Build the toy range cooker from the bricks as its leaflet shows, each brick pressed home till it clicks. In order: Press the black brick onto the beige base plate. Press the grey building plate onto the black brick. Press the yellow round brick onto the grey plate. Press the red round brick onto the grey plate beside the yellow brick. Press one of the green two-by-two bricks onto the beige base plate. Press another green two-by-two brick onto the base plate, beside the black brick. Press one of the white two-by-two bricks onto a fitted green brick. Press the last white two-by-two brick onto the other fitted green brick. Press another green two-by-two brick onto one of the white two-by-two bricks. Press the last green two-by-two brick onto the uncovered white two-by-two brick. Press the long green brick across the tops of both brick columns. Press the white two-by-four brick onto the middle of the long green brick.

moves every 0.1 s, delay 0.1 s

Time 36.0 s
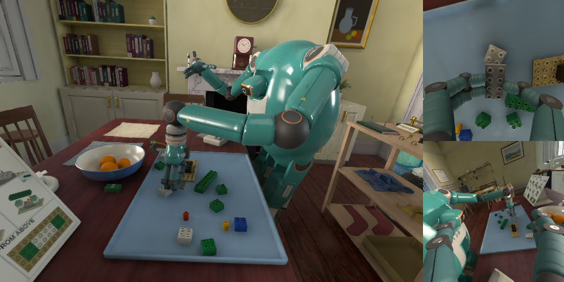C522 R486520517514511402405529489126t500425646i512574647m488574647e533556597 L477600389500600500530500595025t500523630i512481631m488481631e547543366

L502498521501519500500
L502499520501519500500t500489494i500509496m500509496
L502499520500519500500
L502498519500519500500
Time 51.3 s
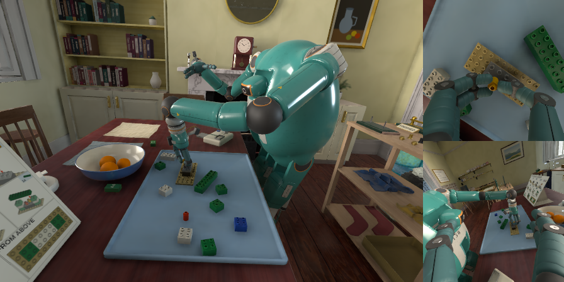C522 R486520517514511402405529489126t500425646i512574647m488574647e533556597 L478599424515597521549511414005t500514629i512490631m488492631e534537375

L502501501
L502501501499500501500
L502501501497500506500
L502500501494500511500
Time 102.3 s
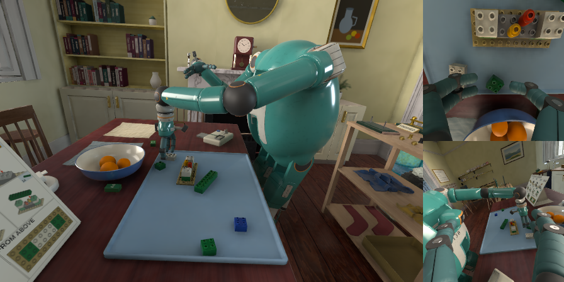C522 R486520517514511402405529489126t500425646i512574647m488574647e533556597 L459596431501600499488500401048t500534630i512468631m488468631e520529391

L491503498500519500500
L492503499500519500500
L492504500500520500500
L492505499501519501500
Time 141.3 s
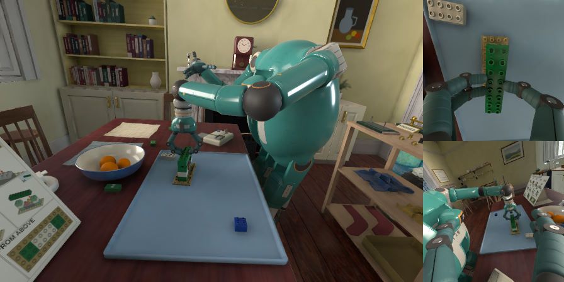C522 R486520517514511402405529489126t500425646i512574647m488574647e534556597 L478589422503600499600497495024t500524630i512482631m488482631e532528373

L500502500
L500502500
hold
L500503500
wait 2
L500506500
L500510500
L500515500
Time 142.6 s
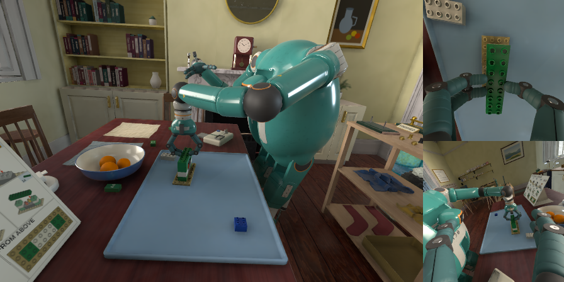C522 R486521517514511402405529489126t500425646i512574647m488574647e534556597 L478591422504600499600496495025t500525630i512483630m488483630e532529373

hold
hold
hold
L500500499
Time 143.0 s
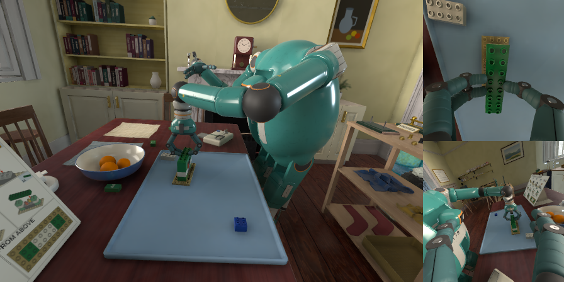C522 R486520517514511402405529489126t500425646i512574647m488574647e533556597 L478590422503600499600497495024t500524630i512482630m488482630e531529373

L500499499
L500498499
hold
hold
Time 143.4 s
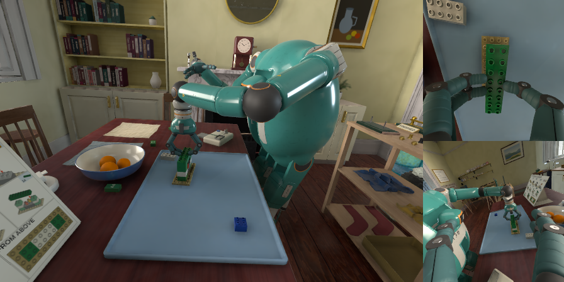C522 R486520517514511402405529489126t500425646i512574647m488574647e533556597 L478590422503600499600497495024t500524630i512482631m488482631e532528373

hold
L500502501t500485492i500512494m500512494
L500503501t500495497i500504498m500504498
L500502500t500501500i500499500m500499500
Lt500502500i500498500m500498500
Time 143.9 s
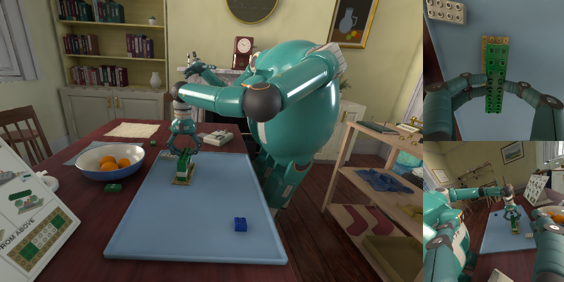C522 R486520517514511402405529489126t500425646i512574647m488574647e534556597 L478590422503600499600497495025t500524630i512482631m488482631e532529373

L500499500t500504500i500496500m500496500
L500496500t500505500i500495500m500495500
L498487502500497500500t500510500i500488500m500488500
L496481505500494500500t500508500i500489500m500489500
L493485509500489500500t500505500
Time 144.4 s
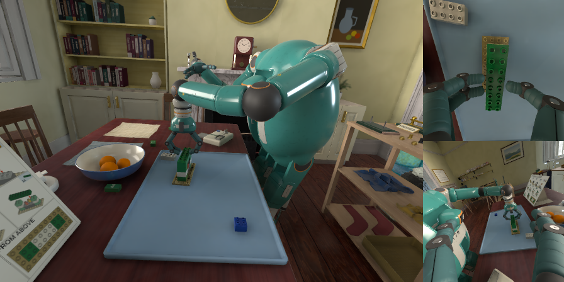C522 R486520517514511402405529489126t500425646i512574647m488574647e534556597 L478588422503600499600497496035t500529630i512477631m488477631e531528373

L491494512500484500500t500501500
L490499514499482500500
L490502514499481500500t500499499
L490505514500481500500
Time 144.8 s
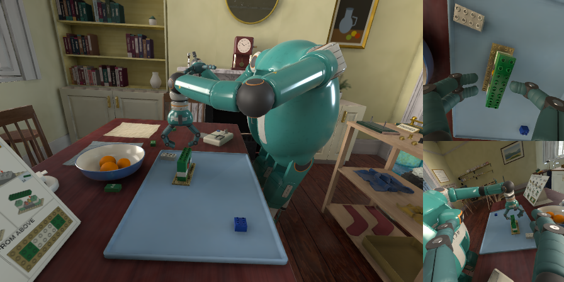C522 R486520517514511402405529489126t500425646i512574647m488574647e534556597 L473584428503600499598497521048t500534630i512468631m488468631e526527379

L491506514500481500500
L490506513500482501500
L490506513499482501500
L491507513500482501500
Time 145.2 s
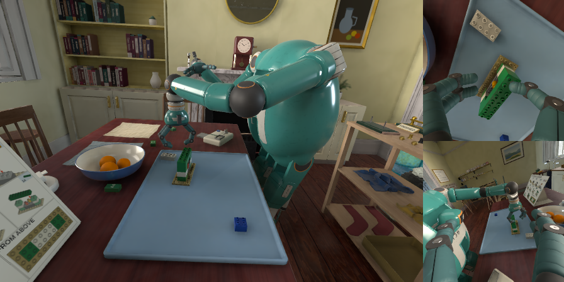C522 R486520517514511402405529489126t500425646i512574647m488574647e534556597 L469586434503600500588497547048t500533629i512468631m488468631e523530386

L491507513500482501500
L490506513500481500500e493501516
L490506514500481500500
L490506514499482501500
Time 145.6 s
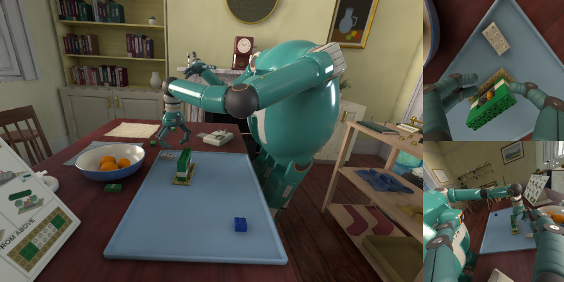C522 R486520517514511402405529489126t500425646i512574647m488574647e534556597 L465589439503600500572498570048t500533629i512468631m488468631e520531392

L491508513499482501500
L491507512500482501500
L491507512500482501500
L491508513500482501500
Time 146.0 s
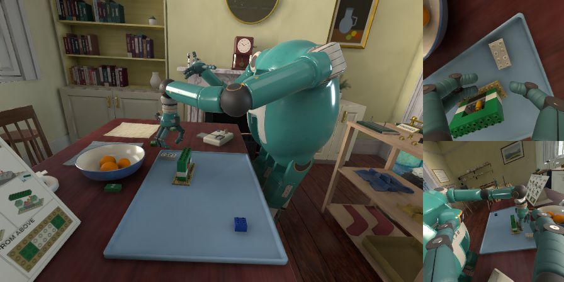C522 R486520517514511402405529489126t500425646i512574647m488574647e534556597 L461592445502600500550499586048t500533629i512468631m488468631e518533400

L491509513500482501500
L492511511500482501500
L493513509500482501500
L496514505500488501500
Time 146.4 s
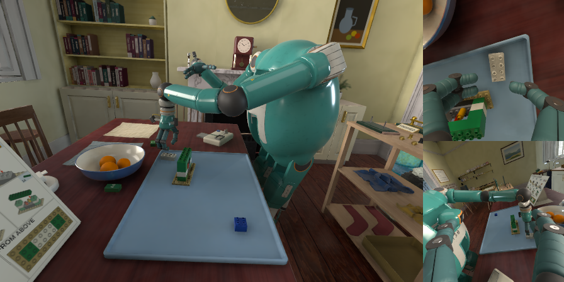C522 R486520517514511402405529489126t500425646i512574647m488574647e534556597 L457596450501600500525499597048t500533629i512468631m488468631e517535407

L498514503500494500500
L499510501
L500506501
L500503500500500501500
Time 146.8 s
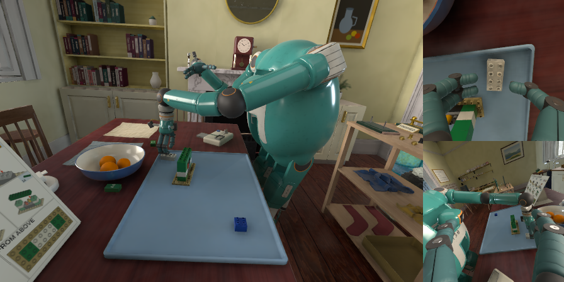C522 R486520517514511402405529489126t500425646i512574647m488574647e534556597 L456601451501600500516500599048t500533629i512468631m488468631e517537409

hold
hold
hold
L500506500500499500500t500496500i500504500m500504500
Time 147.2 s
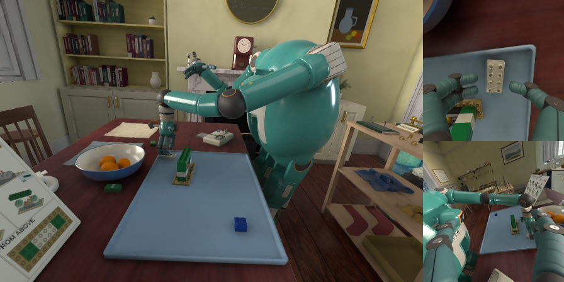C522 R486520517514511402405529489126t500425646i512574647m488574647e534556597 L456602451500600500516500599048t500533629i512468631m488468631e518537409

L500511500i500505500m500505500
L500512500499499500500t500496500i500505500m500505500
L500509499t500494500i500505500m500505500
L500506500i500505500m500505500
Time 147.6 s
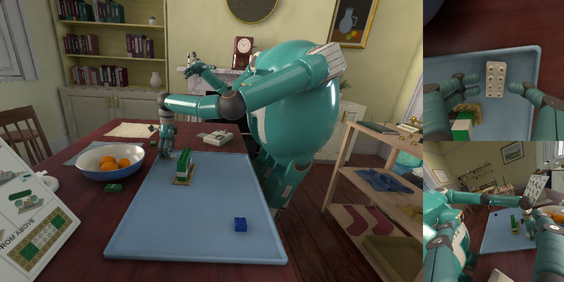C522 R486520517514511402405529489126t500425646i512574647m488574647e534556597 L456606451500600499515501599038t500529629i512473631m488473631e518539410

L500503500i500505500m500505500
Lt500497500i500505500m500505500
Li500505500m500505500
Lt500498500i500505500m500505500
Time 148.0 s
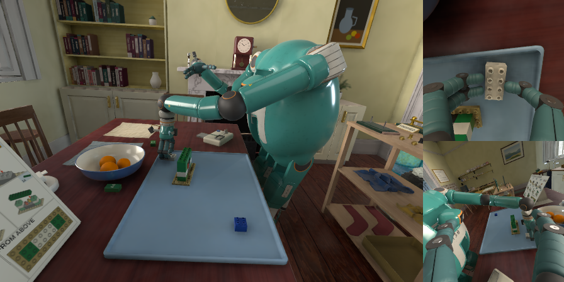C522 R486520517514511402405529489126t500425646i512574647m488574647e534556597 L456607451500600499515501599028t500524629i512479631m488479631e518539411

Lt500497500i500505500m500505500
Lt500501500i500501500m500501500
Lt500498498i500502498m500502498
hold
L500498500t500496499i500503499m500503499
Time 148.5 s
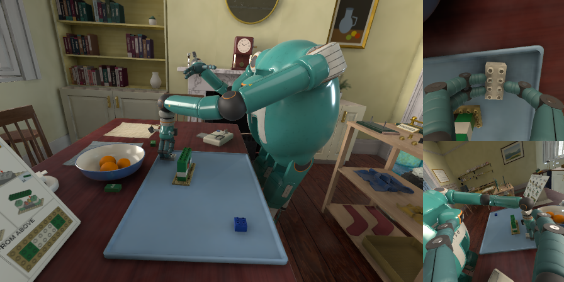C522 R486520517514511402405529489126t500425646i512574647m488574647e534556597 L456607451500600499515501599025t500524629i512481630m488481630e518539411

L500485500t500496499e497491495
L500471500500501500500m500503500e495485491
L500466499500506500500t500495498i500504499m500504499
L501470498500511499500t500494498i500505498m500505498
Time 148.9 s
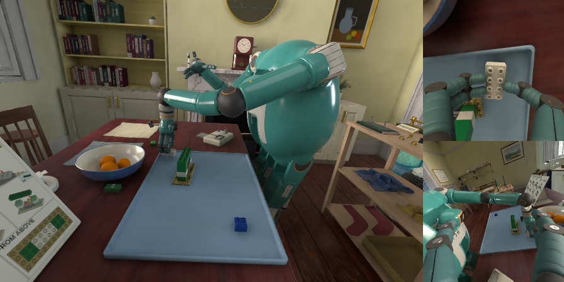C522 R486520517514511402405529489126t500425646i512574647m488574647e534556597 L456597451500600499518501598025t500524629i512481631m488481631e517534407

L502475496500516499500
L504479495500518499500t500493497i500506498m500506498
L506483492500519499500
L507485490501519499500t500491496i500507497m500507497
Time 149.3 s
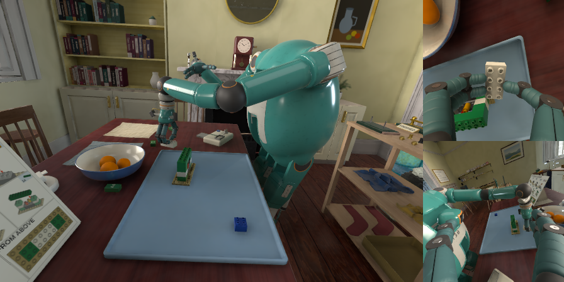C522 R486520517514511402405529489126t500425646i512574647m488574647e534556597 L458587449501600499543500590025t500524630i512481631m488481631e516530403

L509488487501519499500
L510491486500519499500
L511493485500519499500t500490495i500508496m500508496
L511495484500519499500
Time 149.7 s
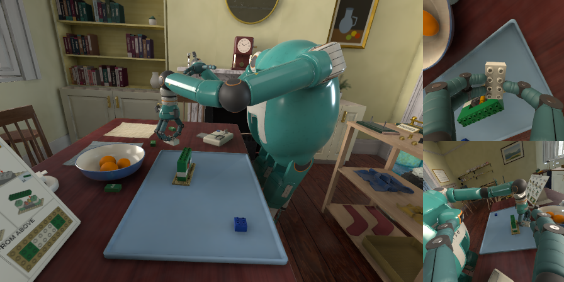C522 R486520517514511402405529489126t500425646i512574647m488574647e534556597 L462583443501600500566499575025t500523630i512481631m488481631e518529395

L511497483500519499500t500489495i500509496m500509496
L512498484500519499500
L512498484501519499500t500488494i500510496m500510496
L511497484501519499500e508494481
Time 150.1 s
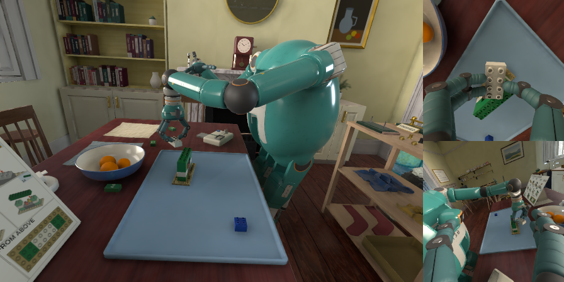C522 R486520517514511402405529489126t500425646i512574647m488574647e534556597 L467582436502600500585498553024t500523630i512482631m488482631e522528387

L511497484500519499500t500487493i500511495m500510495
L511497484500519499500
L512498484501519499500t500486492m500511494
L512498483501519499500
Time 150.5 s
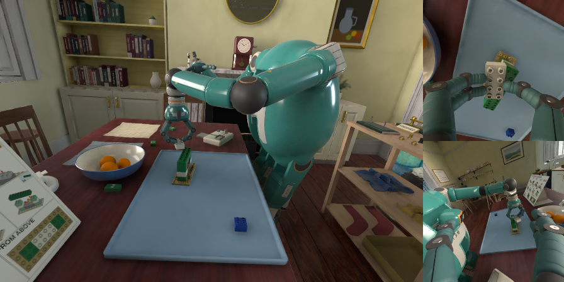C522 R486520517514511402405529489126t500425646i512574647m488574647e534556597 L472581429503600500596497527024t500523630i512482631m488482631e526526379

L511498483501519499500t500485492i500512494m500512494
L511500484501518499500
L509504488500515499500t500484490i500513493m500513493
L507507491500511499500
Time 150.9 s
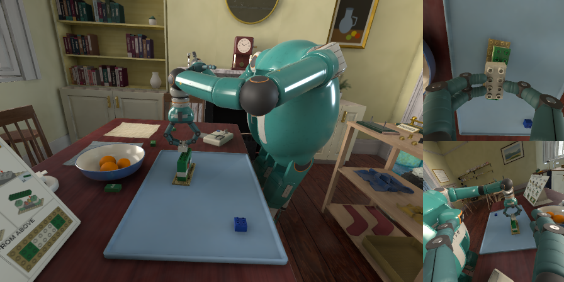C522 R486520517514511402405529489126t500425646i512574647m488574647e534556597 L477581422504600500600496500024t500523630i512482631m488482631e530525373

L503506495500506500500t500483490i500514493m500514493
L501504498
L500503500t500482489
hold
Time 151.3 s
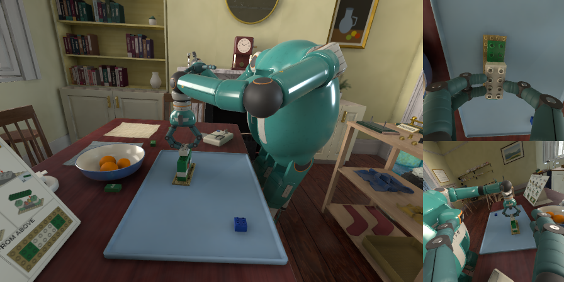C522 R486520517514511402405529489126t500425646i512574647m488574647e534556597 L478583421504600500600496495024t500523630i512482631m488482631e531526372

Lt500481488i500515492m500515492
hold
hold
L501501501500501502500
L501501502500501503500
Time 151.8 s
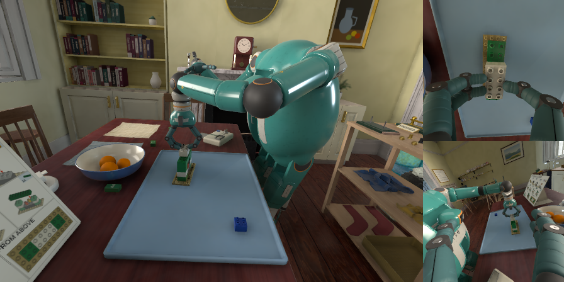C522 R486520517514511402405529489126t500425646i512574647m488574647e534556597 L478583421503600500600497495024t500523630i512482631m488482631e532526372

L501501501500500503500
hold
L500501500500500500500
hold
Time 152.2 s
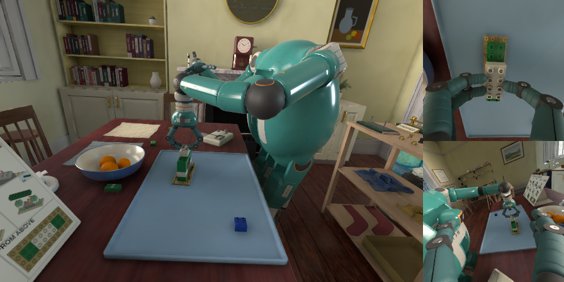C522 R486520517514511402405529489126t500425646i512574647m488574647e534556597 L478583422500600500600500495024t500523630i512482631m488482631e532526371

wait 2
L499500500
L499501500
L500502500
L500503500
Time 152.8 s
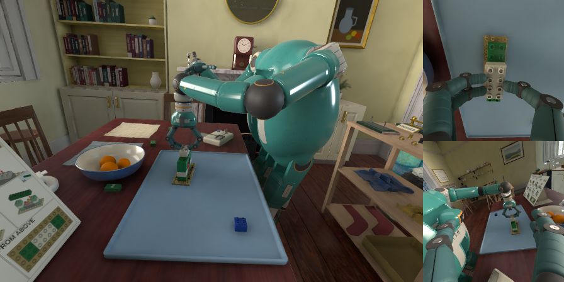C522 R486520517514511402405529489126t500425646i512574647m488574647e534556597 L478584422501600500600499494024t500523630i512482631m488482631e532527371

L500502500
L500503500
L501506500
L501509500
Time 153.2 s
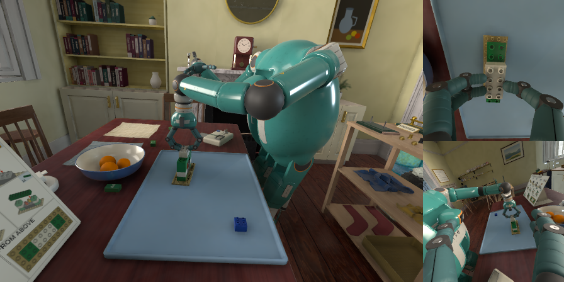C522 R486520517514511402405529489126t500425646i512574647m488574647e534556597 L478585422501600500600499494024t500523630i512482631m488482631e532527372

L501513500
L501516500
L501516500
L501511499
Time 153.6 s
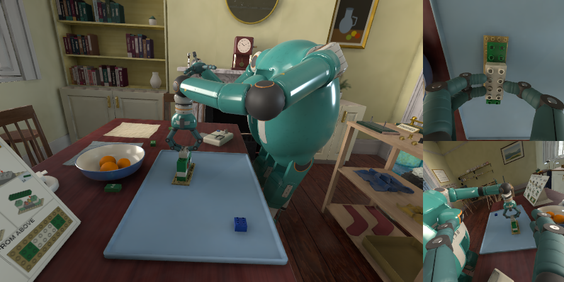C522 R486520517514511402405529489126t500425646i512574647m488574647e534556597 L478586422500600500600500494025t500524629i512482630m488482630e533528372

L501504499
R499499500 L501497499
L501495499
hold
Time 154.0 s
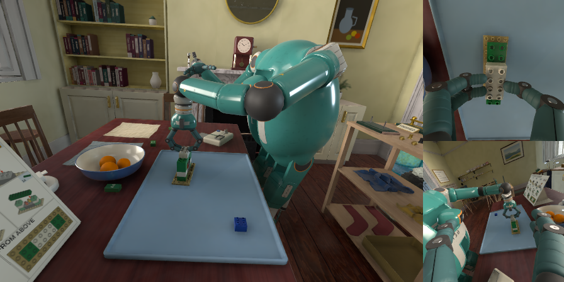C522 R486521517514511402405529489126t500425646i512574647m488574647e534556597 L478585422501600500600499494024t500524630i512482631m488482631e532527371

Lt500481489i500516492m500516492
hold
hold
hold
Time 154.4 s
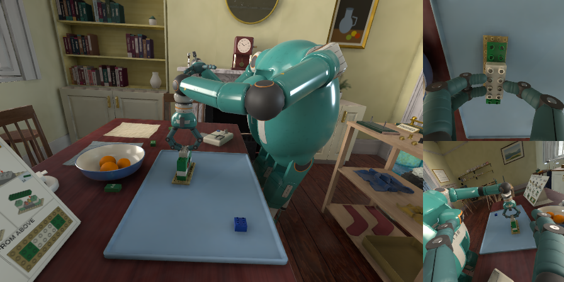C522 R486520517514511402405529489126t500425646i512574647m488574647e534556597 L478585421501600500600499494024t500524630i512482631m488482631e532527371

hold
L500503500t500484492i500512494m500513494
L500505500t500493497i500505498m500505498
Lt500501500i500499500m500499500
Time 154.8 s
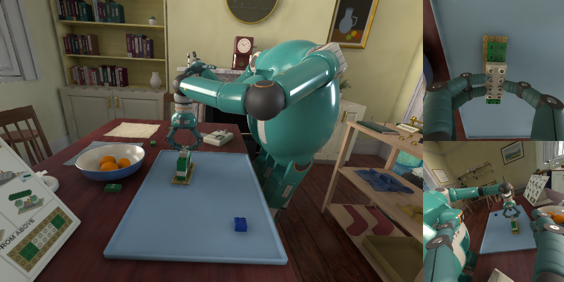C522 R486520517514511402405529489126t500425646i512574647m488574647e534556597 L478585421501600500600499494024t500524631i512482631m488482631e533527372

Lt500502500i500498500m500498500
L501500500t500504500i500496500m500496500
L501496500t500505500i500495500m500495500
L500484500t500509500i500488500m500488500
